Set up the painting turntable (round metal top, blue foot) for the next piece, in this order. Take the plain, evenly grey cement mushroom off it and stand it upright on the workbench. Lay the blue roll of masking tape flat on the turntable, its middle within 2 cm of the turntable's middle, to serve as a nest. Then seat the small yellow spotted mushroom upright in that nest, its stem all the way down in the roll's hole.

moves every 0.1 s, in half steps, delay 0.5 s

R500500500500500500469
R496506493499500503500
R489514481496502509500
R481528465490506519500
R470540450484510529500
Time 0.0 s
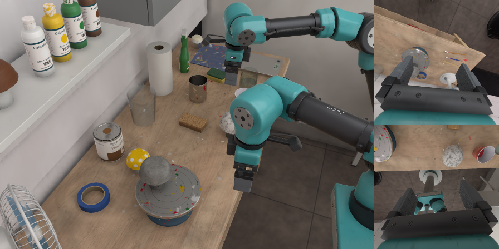C542 R537675505500600500525500597094 L533669395500600500476500403094

R466544443479514537500
R466542443476518539500
R468538447473520538500
R470536450472520536500
R472534454471522534500
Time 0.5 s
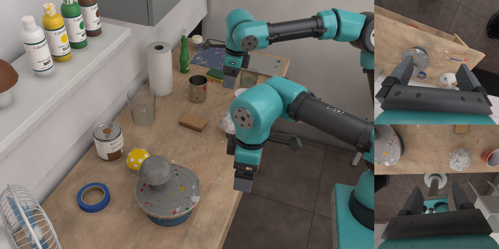C542 R534679500489599495527508596063 L534669395500600500476500403094

R472532454470524533500
R473530455470524533500
R473530455469524531500
R476532456468526529500
R476532456468526529500
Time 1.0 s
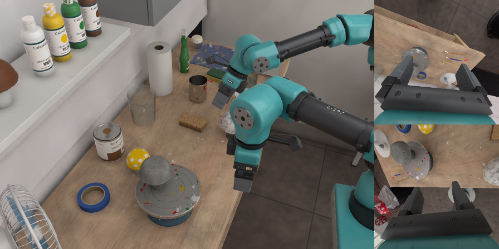C542 R525690485455586478535540585063 L533669395500600500476500403094

R474530457468526529500
R473532455467524527500
R472534454467524527500
R471534452468524529500
R467536452468526529500
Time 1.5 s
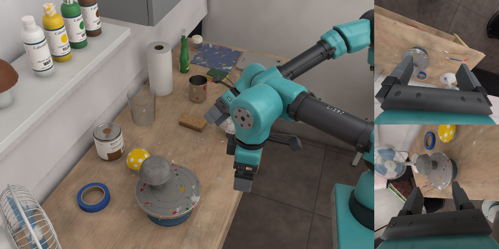C542 R518699473427561471536572560063 L534669395500600500476500403094

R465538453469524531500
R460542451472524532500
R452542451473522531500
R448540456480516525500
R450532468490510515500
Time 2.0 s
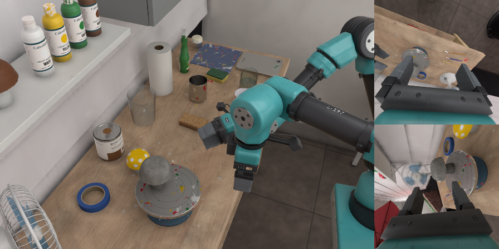C542 R510708460408531476524593526063 L534669395500600500476500403094

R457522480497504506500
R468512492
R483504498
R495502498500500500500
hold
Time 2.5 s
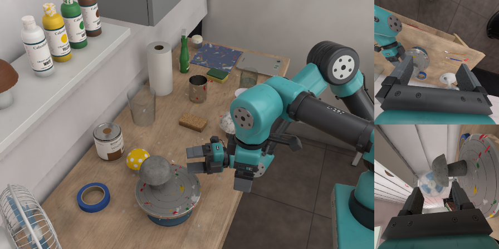C542 R498719448400502491502600501063 L534669395500600500476500403094

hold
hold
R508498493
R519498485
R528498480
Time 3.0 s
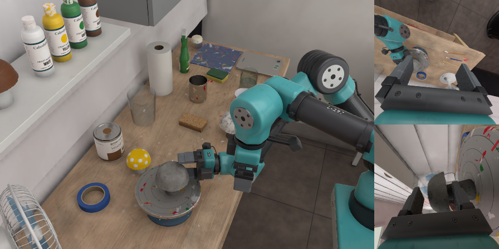C542 R492722446400500492500600500063 L533669395500600500476500403094

R533500477
R527500478
R517500486
hold
R501500497
hold
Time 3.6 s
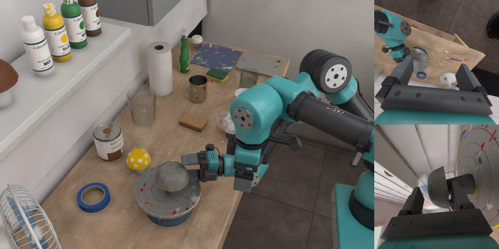C542 R495721443400500492500600500063 L533669395500600500476500403094

R500500500
R498500501500500500492
R490500499
R480500497
R477500496
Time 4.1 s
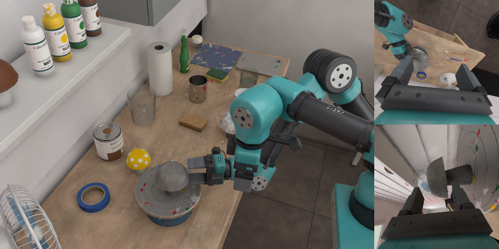C542 R500721440400500492500600500063 L533669395500600500476500403094

R477502496
R481500499
R488500500
hold
hold
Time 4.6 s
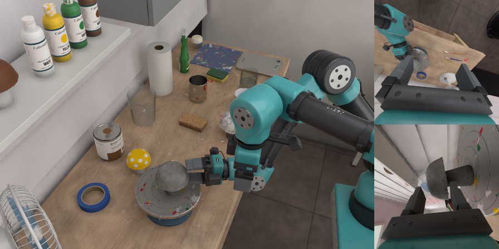C542 R497721440400500492500600500055 L534669395500600500476500403094

hold
R496500500500500500493
R493500499
R493500499
R496500500500500500460
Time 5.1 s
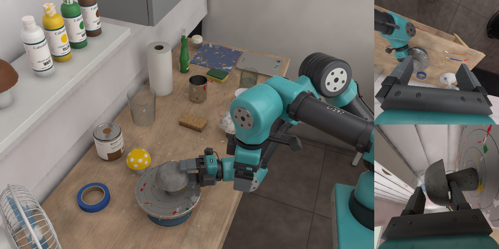C542 R493721439400500492500600500055 L534669395500600500476500403094

R496500500500500500460
R496500500500500500460
R495500498500500500490
R496500497500500500490
R497500499500500500490
hold
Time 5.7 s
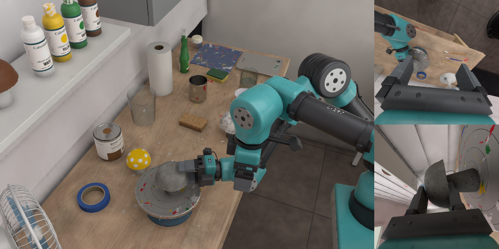C542 R492721439400500492500600500041 L534669395500600500476500403094

hold
hold
hold
hold
R501488502
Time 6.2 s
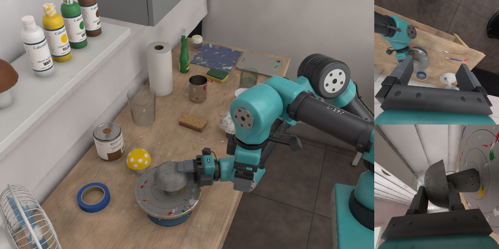C542 R491721439400500492500600500041 L534669395500600500476500403094

R504476507
R514462529499502503500
R524460555500506504500
R534472577500510504500
R540488590499514503500
R543496595499516503500
R541496596499516503500
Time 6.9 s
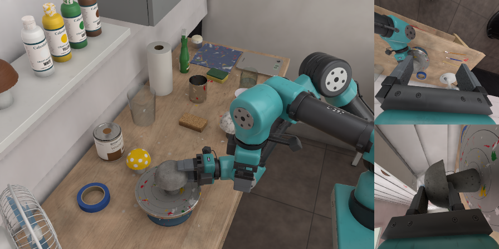C542 R492720440400502492502600500041 L534669395500600500476500403094

R541502596499516503500
R543510595499516503500
R538528586501516502500
R534548579501514502500
R526570559499510503500
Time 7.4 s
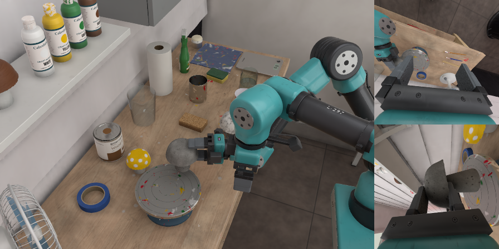C542 R501715461400501502501600500041 L533669395500600500476500403094

R517582539
R509580520501502502500
R505564509
R501546502
R501530502
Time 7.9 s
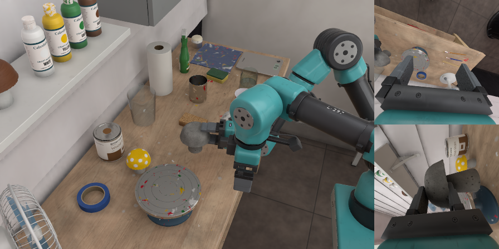C542 R512721485401501516501600500041 L533669395500600500476500403094

R500512500
hold
hold
hold
R500496500
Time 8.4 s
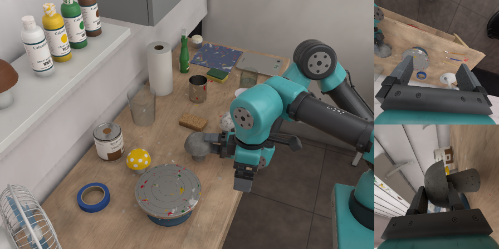C542 R515741491402501519501600500041 L533669395500600500476500403094

hold
R500496500
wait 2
R500506500500500504500
R500514500
R500516500
R500510500
hold
R500500500
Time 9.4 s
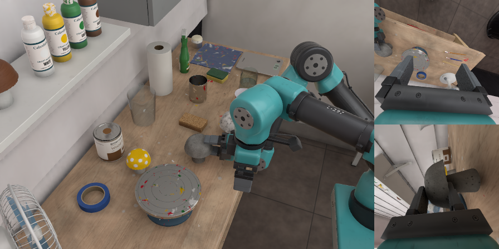C542 R515742491402501519501600500041 L533669395500600500476500403094

hold
hold
R500502500499500498518
hold
R500502500
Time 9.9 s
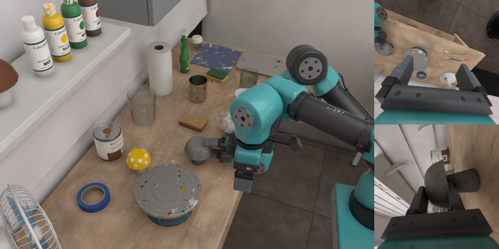C542 R515746491402499519499600500041 L533669395500600500476500403094

hold
hold
hold
hold
hold
R512502498 L487508505498506505496
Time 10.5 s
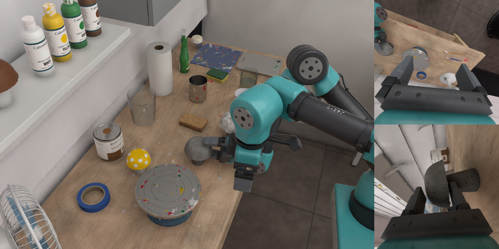C542 R515746491402500519500600500058 L534669395500600500476500403094

R529500495 L469518515497514511500
R552492492 L447532524492528518500
R568480487 L429542532488540527500
R561460487 L424544535485550531500
R545442491 L424544533483554532500
R525436495 L427540533482556533500
R508442498 L433536532481558531500
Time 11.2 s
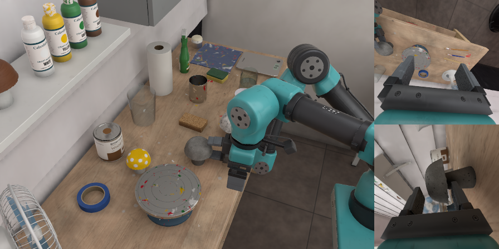C542 R520746490402500519500600499059 L529672397495600498469497405090

R500458500 L437536530481560528500
R500472500 L439534529480560527500
R500486500 L441532530480558527500
L443530529480558527500
L445530528480560525500
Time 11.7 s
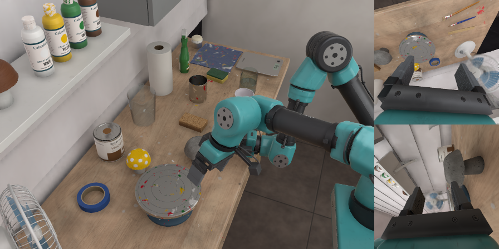C542 R532732488402500519500600499059 L509684406465593493433470433090

L447530529479560523500
L446530530479560523500
L446530530480558525500
L447530529480558525500
L450530530481560524500
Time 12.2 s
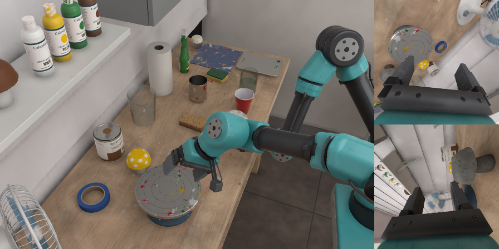C542 R532727488402500519500600500059 L492693414442581503419443484090

L450530530481560524500
L449530528480560525500
L448530531480558527500
L448528531481556528500
L447530529480556529500
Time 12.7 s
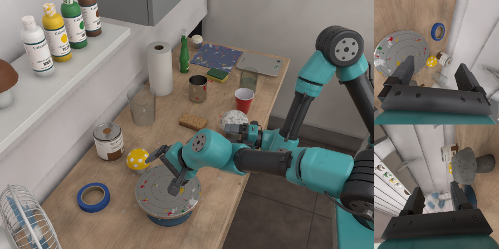C542 R532727488402500519500600499059 L478702423433570524440430539090

L447528529481558531500
L447528529483556532500
L447530529482554533500
L447532532483554535500
L446536530484554536500
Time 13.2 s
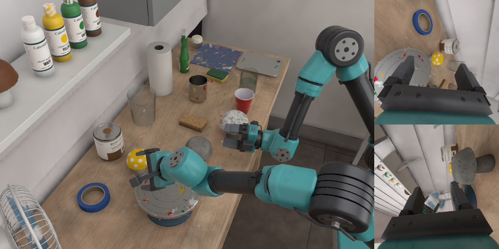C542 R532727488402500519500600499059 L465711431437561548490432573090

L446538530482552537500
L445542533481548540500
L443550534479548541500
L445554533481544540500
L449564532486534533500
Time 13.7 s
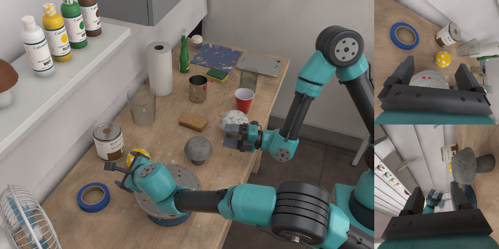C542 R532727488402500519500600499059 L451720440451554568549452573090

L452570533489524526500
L463570527493512516500
L478566521498504505500
L489548513
L495532507
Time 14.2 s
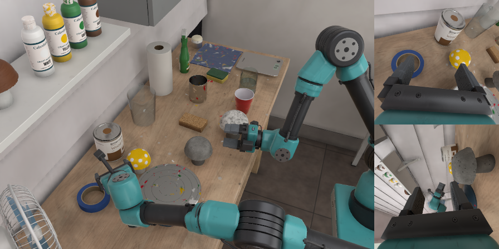C542 R532727488402500519500600499059 L436734449465552578588490547090

L499514503
hold
hold
hold
L504516498497502499500
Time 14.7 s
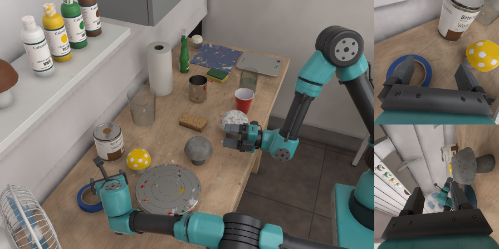C542 R532727488402500519500600500059 L429750455467552579592500539090

L507532496495502498500
L506540499495502498500
L503536501
L499532503
L499518503
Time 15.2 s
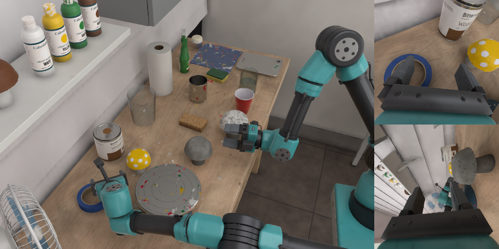C542 R532727488402500519500600499059 L429752455467552579592500539090

L499508503
hold
hold
hold
L500500500499500498460
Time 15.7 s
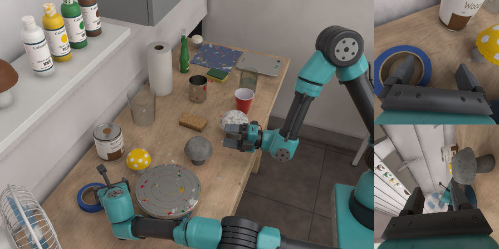C542 R532727488402500519500600499059 L430761455468554578593500538090

L500500500499500498460
L500500500500500500460
L500500500500500500460
L500500500500500500460
L500502500500500500460
L500502500500500500460
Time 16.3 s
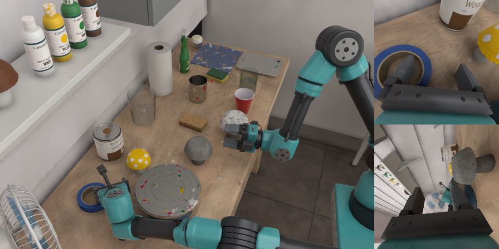C542 R532727488402500519500600500059 L430762455468555578593500538087

L500502500500500500460
L501502502500500500466
hold
hold
hold
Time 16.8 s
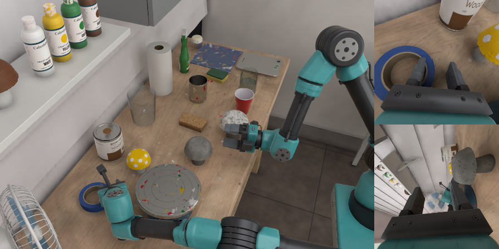C542 R532727488402500519500600500059 L430762455468555578593500538043

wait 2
L502492499
L504478500
L509452500
L512432498
L520416496500502500500
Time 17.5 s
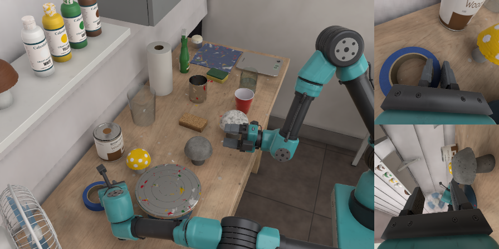C542 R532727488402500519500600500059 L430762455468555577593500538020

L532412496500504500500
L549418494500506500500
L565428489500508500500
L577448487500508500500
L588464486500510500500
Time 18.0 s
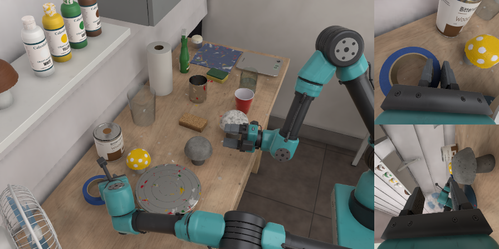C542 R532727488402500519500600499059 L433750455468555578593500538020

L594482485500512500500
L599494484500512500500
L599500484499512498500
L599500484497510499500
L597502485498510501500
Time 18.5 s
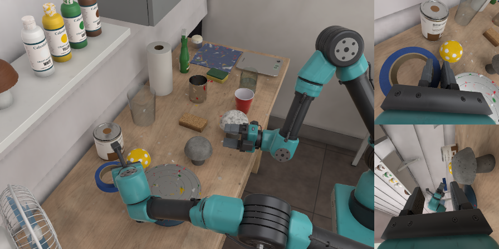C542 R532727488402500519500600500059 L449731452473554580595500532020

L593502487500510500500
L577508487
L560512490500504500500
L538516495500504500500
L520516498
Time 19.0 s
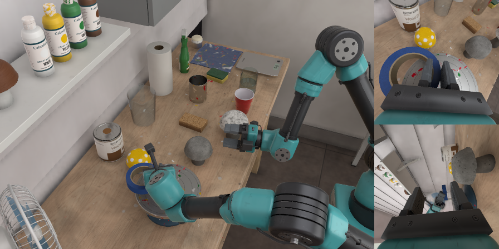C542 R532727488402500519500600500059 L476729448481554582597500522020

L506510499
L502504499
hold
hold
L501508502
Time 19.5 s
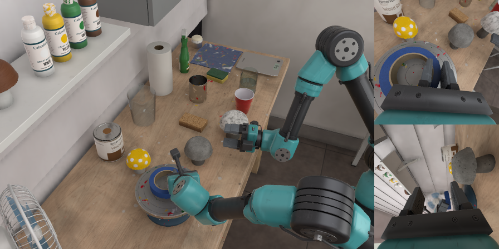C542 R532727488402500519500600499059 L493732445485554583598500518020

L501518502
L501518502
L500512500
L500508500
hold
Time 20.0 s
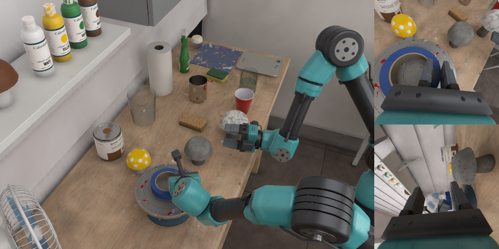C542 R532727488402500519500600500059 L494733445485554583598500518020

hold
L498502501500500500526
hold
hold
hold
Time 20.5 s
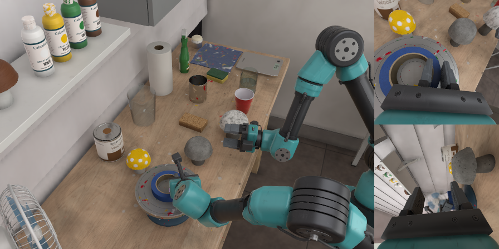C542 R532727488402500519500600500059 L494737445485554583598500518020

hold
hold
hold
hold
R487490501506498499534 L502484492
R472478499513496495500 L506468481
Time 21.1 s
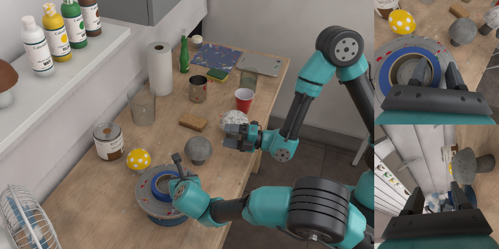C542 R532727488402500519500600499059 L494737445485555583598500518046

R451466497524492489500 L509446463
R432462496534486483500 L512430448
R426466495539482479500 L517426431500496500500
R429474496539480476500 L520436425500490500500
R434484495540480478500 L520450432500490500500
R435492495540478478500 L517462443500492500500
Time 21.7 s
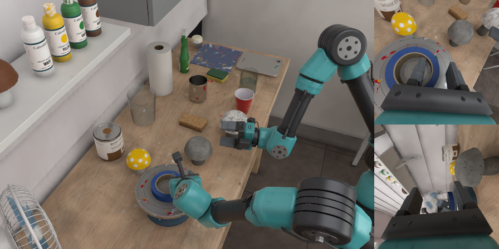C542 R528724488401502517503600507074 L495732442485555583598500518046

R440496494539476476500 L512474459500494500500
R445498496538476477500 L509484475
R448500497535476481500 L503494489
R455502497531476485500 L501498497
R455504497531476485500 L500500500
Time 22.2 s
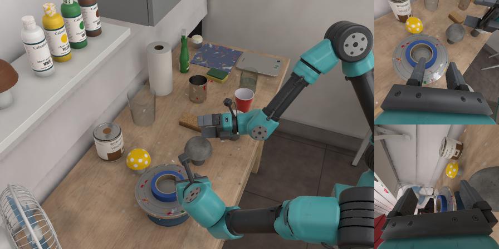C542 R508717487402518503517588544093 L499715424480554581597500524046

R452504497534474483500
R450504496534470483500
R448508497534468483500
R446508498534468483500
R446510498533466486500
